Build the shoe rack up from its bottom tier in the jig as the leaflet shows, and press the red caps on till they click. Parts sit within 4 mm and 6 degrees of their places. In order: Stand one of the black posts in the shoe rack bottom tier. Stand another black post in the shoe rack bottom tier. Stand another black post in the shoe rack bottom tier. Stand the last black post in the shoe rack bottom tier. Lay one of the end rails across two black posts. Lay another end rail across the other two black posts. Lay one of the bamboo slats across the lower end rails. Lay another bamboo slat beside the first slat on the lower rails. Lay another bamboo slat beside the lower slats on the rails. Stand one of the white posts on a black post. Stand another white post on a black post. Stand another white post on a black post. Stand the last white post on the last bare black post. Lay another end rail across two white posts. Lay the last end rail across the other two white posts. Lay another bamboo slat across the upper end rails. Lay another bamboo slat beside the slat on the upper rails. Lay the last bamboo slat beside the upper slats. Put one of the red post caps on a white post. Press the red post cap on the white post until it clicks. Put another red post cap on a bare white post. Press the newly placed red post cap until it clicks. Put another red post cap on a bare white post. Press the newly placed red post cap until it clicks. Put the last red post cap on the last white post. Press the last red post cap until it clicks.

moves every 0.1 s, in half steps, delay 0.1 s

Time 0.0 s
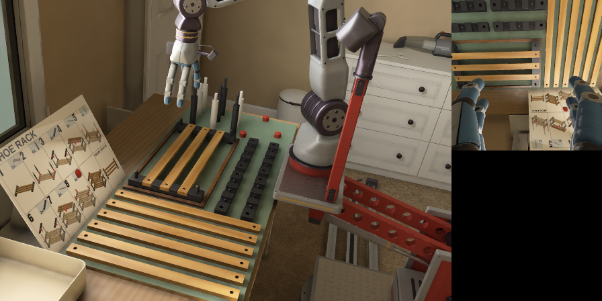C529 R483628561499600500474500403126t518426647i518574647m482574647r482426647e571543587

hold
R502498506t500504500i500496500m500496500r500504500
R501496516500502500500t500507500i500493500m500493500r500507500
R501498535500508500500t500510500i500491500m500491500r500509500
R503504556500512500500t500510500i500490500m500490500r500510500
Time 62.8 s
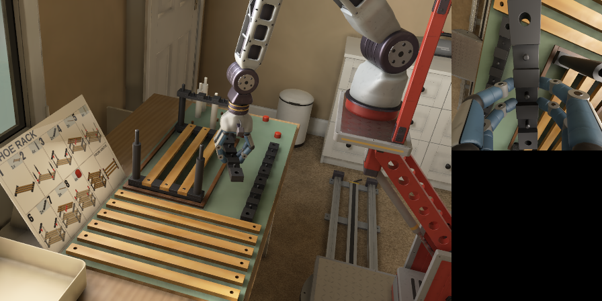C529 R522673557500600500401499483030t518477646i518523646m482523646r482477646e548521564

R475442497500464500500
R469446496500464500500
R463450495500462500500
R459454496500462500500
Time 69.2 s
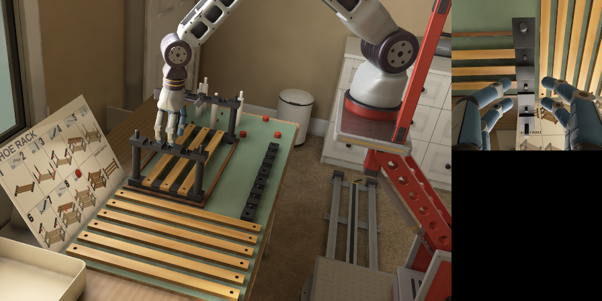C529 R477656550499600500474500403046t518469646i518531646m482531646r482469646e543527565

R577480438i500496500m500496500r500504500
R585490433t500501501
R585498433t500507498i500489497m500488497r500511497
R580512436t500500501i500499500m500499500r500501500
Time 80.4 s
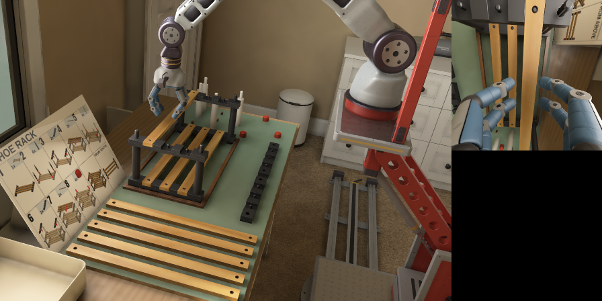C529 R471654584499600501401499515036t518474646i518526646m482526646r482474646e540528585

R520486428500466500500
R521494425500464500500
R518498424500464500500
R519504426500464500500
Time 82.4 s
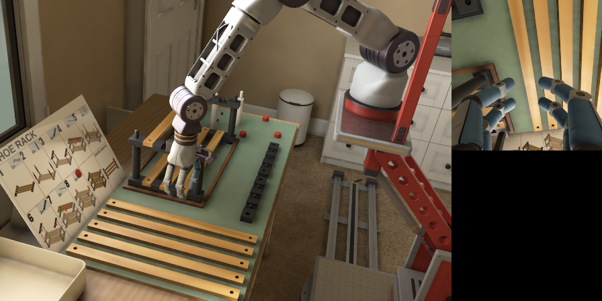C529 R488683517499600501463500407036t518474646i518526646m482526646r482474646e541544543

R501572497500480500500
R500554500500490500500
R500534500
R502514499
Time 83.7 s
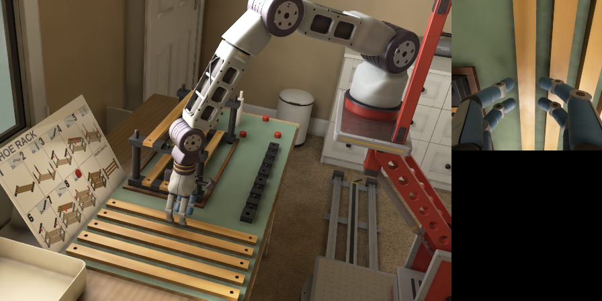C529 R489703517499600500475500403036t518474646i518526646m482526646r482474646e536562539

R500510500t500504500i500495500m500496500
R500504500t500504501i500495500m500496501r500503501
Rt500499500i500501500m500496500r500504500
Ri500501500m500501500r500501500
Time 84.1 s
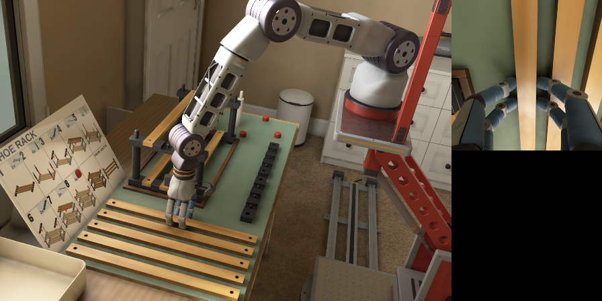C529 R489706516499600500475500403028t518478647i518522647m482522647r482478647e535564539

Rt500508498i500490497m500490497r500509498
Rt500515495i500480493m500480493r500518493
Rt500519493i500472489m500473489r500526489
Ri500474489
R500500500
R500490500
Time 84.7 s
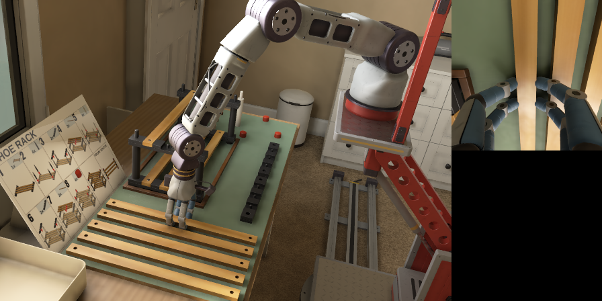C529 R489706516499600500475500403024t518480646i518520646m482520646r482480646e535564539

R500476500
R500454500
R500438500
R500426500
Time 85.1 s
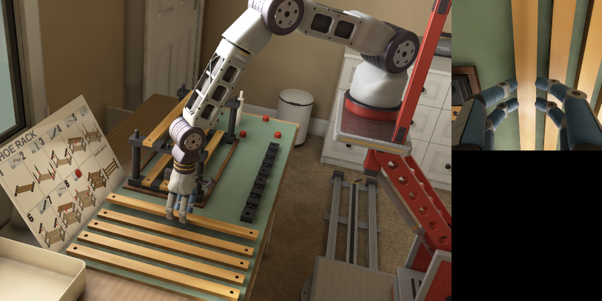C529 R489699517499600500475500403024t518480646i518520646m482520646r482480646e536560540

R500424500
R500422500
R500424500
R499424498500506500500
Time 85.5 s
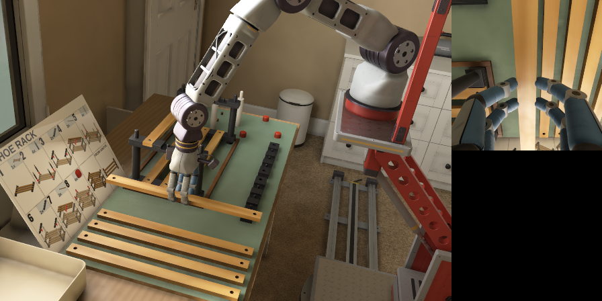C529 R489683517499600500475500403024t518480646i518520646m482520646r482480646e540547542

R500424500500514500500
R499422498500522500500
R498422501500528500500
R499422503499530498500
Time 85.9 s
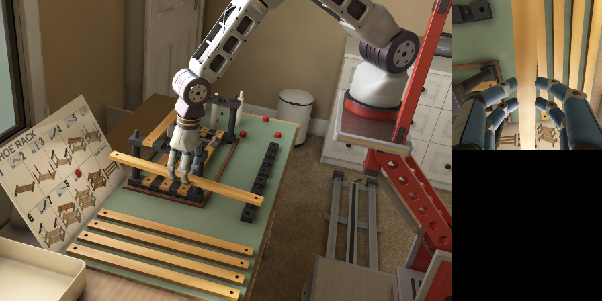C529 R489666516498600500463499407024t518480646i518520646m482520646r482480646e545535544

R498422508499532498500
R497430525502534499500
R499438546502536499500
R499452565500536500500
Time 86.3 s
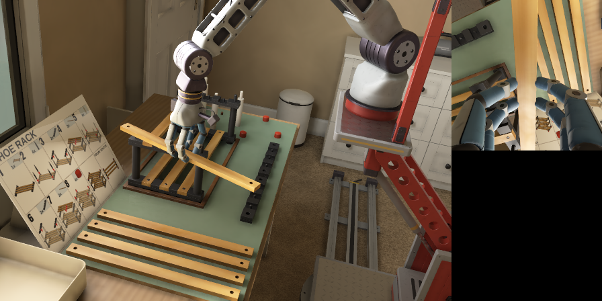C529 R489651520499600500442500419024t518480646i518520646m482520646r482480646e551524548

R498466578500536500500
R498480582500536500500
R498486585500536500500
R498492585500536500500
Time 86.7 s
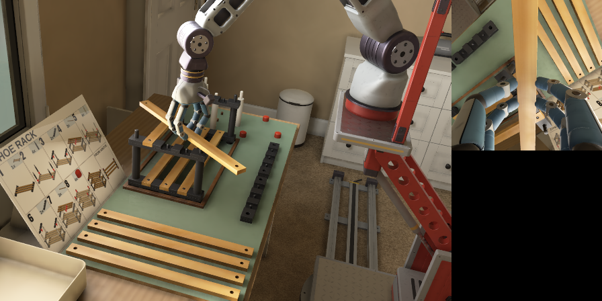C529 R488644537499600500422499437024t518480646i518520646m482520646r482480646e553517558

R499498587502536499500
R499500587502536499500
R499502587500536500500
R500504585500536500500
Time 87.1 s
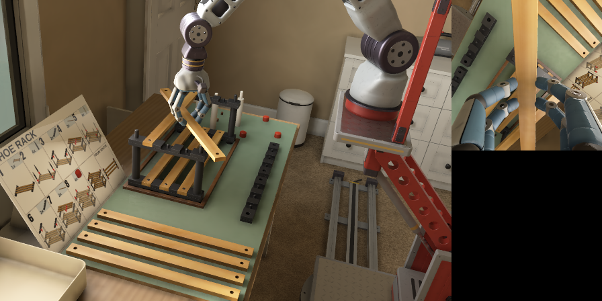C529 R488644556499600500408499460024t518480646i518520646m482520646r482480646e553514568

R500508585500534500500
R500508585500534500500
R500510585502536499500
R499512584502536499500
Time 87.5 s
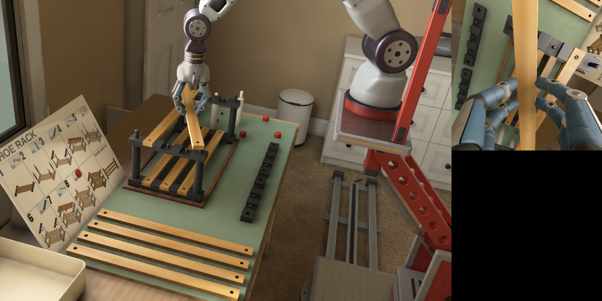C529 R488645574499600500401499486024t518480646i518520646m482520646r482480646e552513578

R499516584500536500500
R502522587500536500500
R500530585503534501500
R498542568503526501500
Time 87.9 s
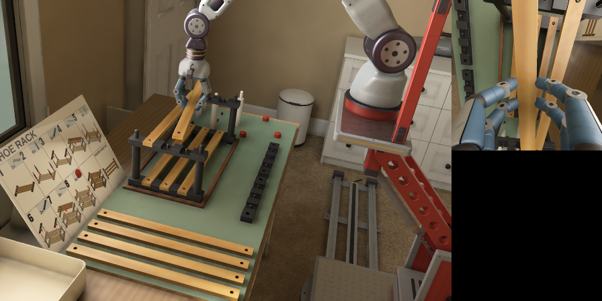C529 R488650593500600500401500513024t518480646i518520646m482520646r482480646e550515588

R500548545500516500500
R501542523
R501530509
R500514500
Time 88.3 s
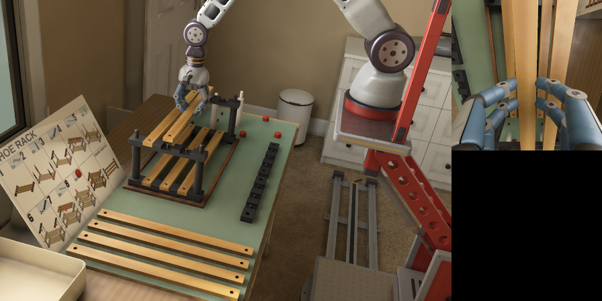C529 R488659601500600500403500523024t518480646i518520646m482520646r482480646e545521595

hold
hold
R502500499
hold
R500504500500504500500
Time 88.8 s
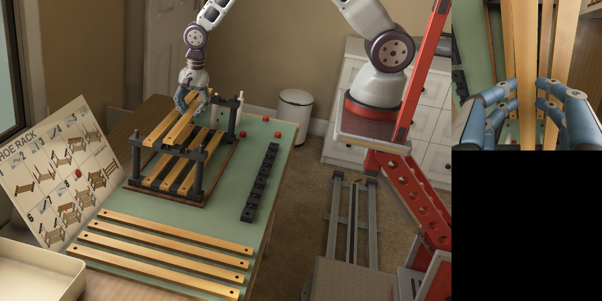C529 R488660601500600500403500523024t518480646i518520646m482520646r482480646e544522595

R501508502501506502500
R501508502
R500506500
R498506501
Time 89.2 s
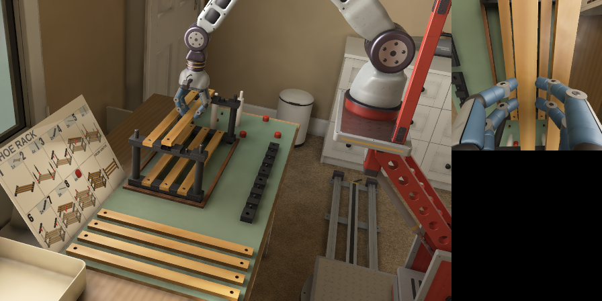C529 R488661602499600501403499525024t518480646i518520646m482520646r482480646e544523595

R500506500
R503508501
R503508498
R500506500
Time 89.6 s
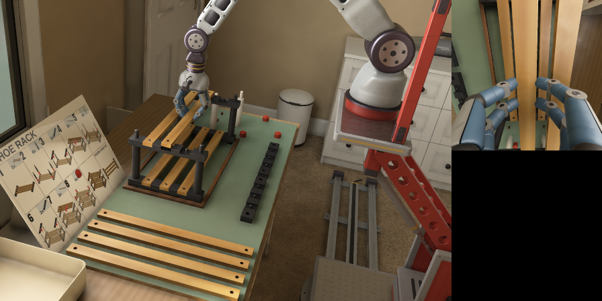C529 R488663602499600501403499525024t518480646i518520646m482520646r482480646e543524595

R496504500
R497506502
R500506500
R502508499
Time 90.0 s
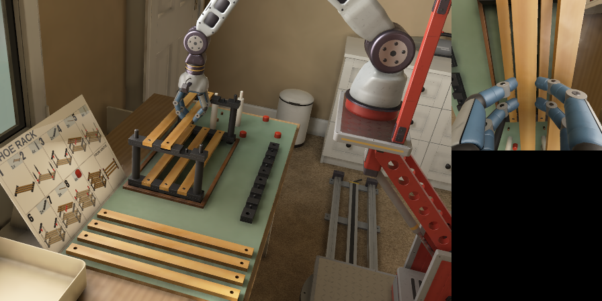C529 R488664602499600501403499525024t518480646i518520646m482520646r482480646e542525595

R502508499
R500506500
hold
hold
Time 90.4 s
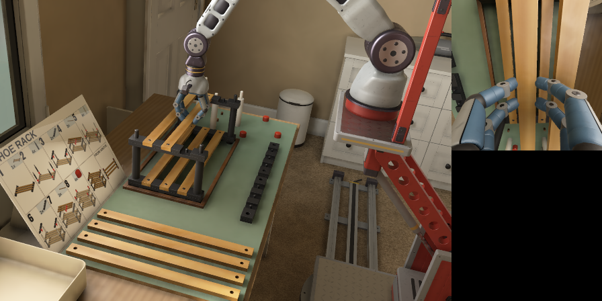C529 R488666601499600501403499525024t518480646i518520646m482520646r482480646e542526595

Rt500510497i500487496m500487496r500513496
R500500500t500501500i500499500m500499500r500501500
Rt500499500i500501500m500501500r500499500
R500498500
Rt500499500r500499500
R500496500i500501500m500500499
R500490500t500496500i500503500m500503500r500497500
R500480500m500504500
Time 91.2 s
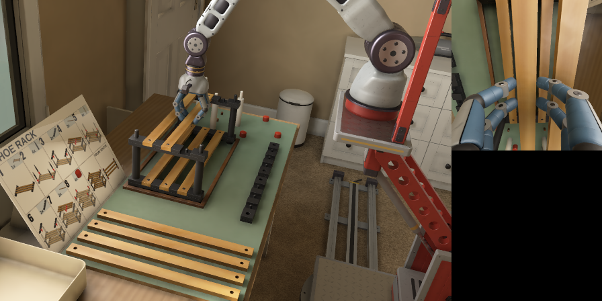C529 R488665602499600501403499525029t518477647i518522646m482522646r482477646e542525595

R501458497499496498500
R498438489499490498500i500502500
R495434467500482500500r500499500
R492446443500474500500
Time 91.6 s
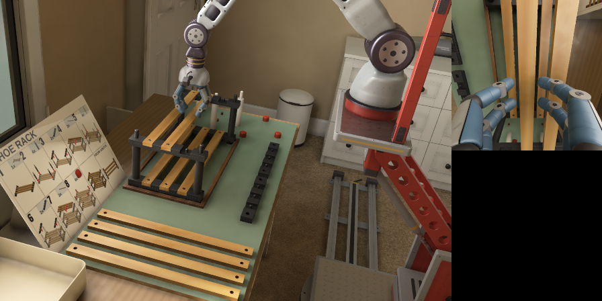C529 R488657601499600500402499522036t518474647i518525647m482526646r482475646e546520594

R490464426500468500500
R489480412500466500500
R490494407500464500500
R490504407500464500500
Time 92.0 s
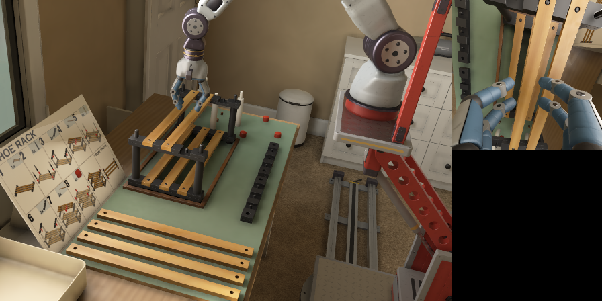C529 R486648586499600501400499500037t518474647i518526647m482526646r482474646e550515585

R490512407500464500500
R491516406499462498500
R494516406499462498500
R495520408498464501500
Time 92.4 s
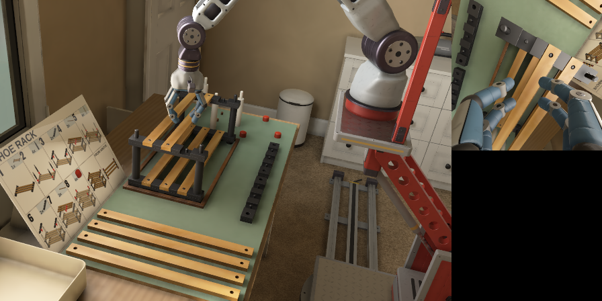C529 R484650565499600501404500473037t518474647i518526647m482526646r482474646e548518574

R496522410498464501500
R497524411500464500500
R499528410500464500500
R502532411498464501500
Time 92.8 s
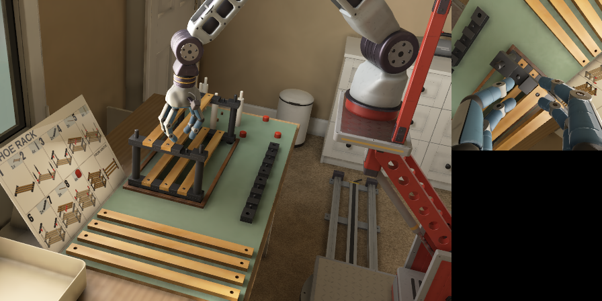C529 R483654546499600501415500448037t518474647i518526647m482526646r482474646e546523563

R503536412498462501500
R504540414500462500500
R505546419500464500500
R503552424498464501500
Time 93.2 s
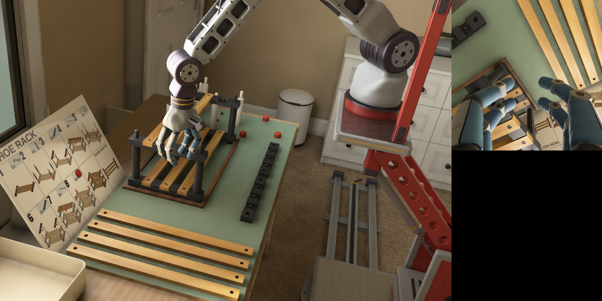C529 R484662526499600501433500426037t518474647i518526647m482526646r482474646e544531551

R504560428498464501500
R504568436500464500500
R505580445500464500500
R502586456498466501500
